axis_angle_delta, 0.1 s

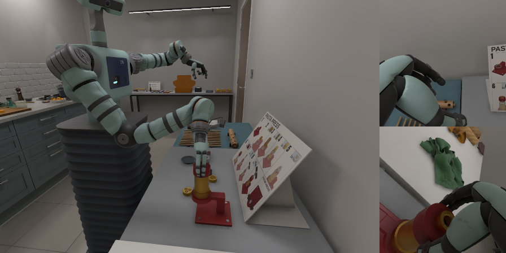R 479 -300 182, 1 -1 -100, -3 -100 1, 60, tips 13 2 105, 18 76 105, 4 75 106. L 438 202 441, 24 -43 -87, -87 -50 0, 34, tips 13 -7 105, 13 -71 105, 5 -36 62. Base. Camera 509 -828 499, -12 94 -32, 99 13 -2

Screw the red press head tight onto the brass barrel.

right position: 0.0 0.0 0.0; rotation: 0.00 0.00 1.00 24.0; gripper: 6.2; thumb: 0.0 0.0 0.0; index: 0.0 0.1 0.0; middle: 0.0 0.1 0.0
left position: 0.0 0.0 0.0; rotation: 0.87 -0.34 0.35 0.1; thumb: 0.0 0.0 0.0; index: 0.0 0.0 0.0; middle: 0.0 0.0 -0.1
base: 0.0 0.0 0.0
